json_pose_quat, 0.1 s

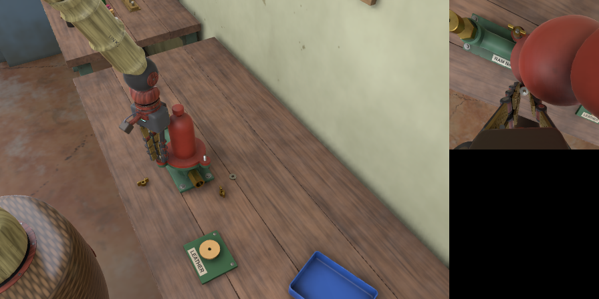R 505 58 114, 0 0 -100, 11 -99 0, 19. Camera 100 -603 902, 49 48 -72, 67 -74 -3
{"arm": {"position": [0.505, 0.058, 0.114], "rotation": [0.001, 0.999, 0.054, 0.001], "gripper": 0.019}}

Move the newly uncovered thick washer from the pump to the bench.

{"arm": {"position": [0.505, 0.058, 0.133], "rotation": [0.001, 0.999, 0.052, 0.001], "gripper": 0.014}}
